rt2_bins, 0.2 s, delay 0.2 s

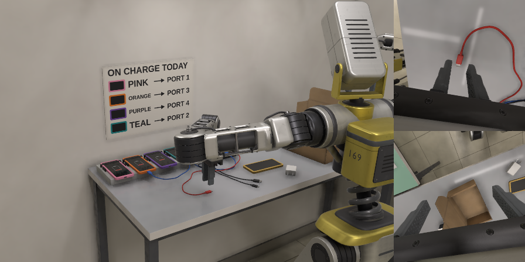R 290 -281 1139, 0 0 -100, 0 100 0, 110. L 331 343 875, 0 -1 -100, 100 9 0, 27. Base. Camera -833 935 1518, 85 -40 -33, -42 -91 2

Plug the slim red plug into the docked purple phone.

0 128 128 128 128 128 128 0 128 128 126 128 128 128 193 128 128 128
